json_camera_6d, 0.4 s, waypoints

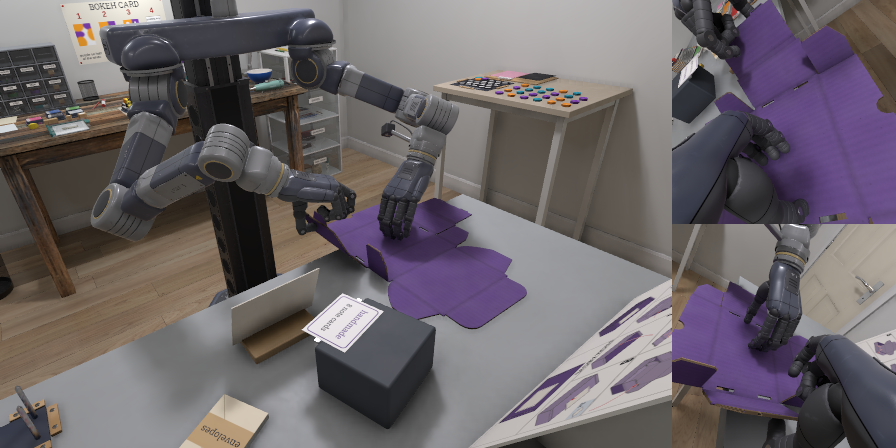R -10 3 787, 30 79 53, 92 -39 7, 29, tips 16 16 107, 16 77 107, 6 44 74, -10 40 66, -21 39 60. L 131 2 899, 6 87 49, 65 -40 64, 53, tips 15 -13 125, 21 -80 125, 5 -80 125, -12 -81 122, -28 -82 110. Base. Camera 473, -5 -87 -50
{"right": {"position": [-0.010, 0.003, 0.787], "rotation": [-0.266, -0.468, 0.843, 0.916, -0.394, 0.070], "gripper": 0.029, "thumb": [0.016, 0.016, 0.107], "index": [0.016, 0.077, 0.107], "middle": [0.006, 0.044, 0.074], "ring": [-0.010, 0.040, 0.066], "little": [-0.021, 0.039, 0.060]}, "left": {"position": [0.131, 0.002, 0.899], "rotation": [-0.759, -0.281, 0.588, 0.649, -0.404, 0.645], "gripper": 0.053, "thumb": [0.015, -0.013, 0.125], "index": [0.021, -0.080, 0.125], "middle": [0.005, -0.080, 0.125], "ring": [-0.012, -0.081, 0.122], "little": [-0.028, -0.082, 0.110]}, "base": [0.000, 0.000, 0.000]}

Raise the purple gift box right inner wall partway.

{"right": {"position": [0.023, -0.043, 0.784], "rotation": [-0.265, -0.467, 0.844, 0.917, -0.393, 0.070], "gripper": 0.028, "thumb": [0.015, 0.017, 0.107], "index": [0.016, 0.078, 0.108], "middle": [0.006, 0.044, 0.074], "ring": [-0.010, 0.041, 0.066], "little": [-0.021, 0.040, 0.060]}, "left": {"position": [0.132, 0.020, 0.912], "rotation": [-0.755, -0.290, 0.588, 0.654, -0.395, 0.645], "gripper": 0.038, "thumb": [0.015, -0.027, 0.123], "index": [0.022, -0.079, 0.126], "middle": [0.005, -0.079, 0.125], "ring": [-0.012, -0.081, 0.122], "little": [-0.028, -0.083, 0.110]}, "base": [0.000, 0.000, 0.001]}
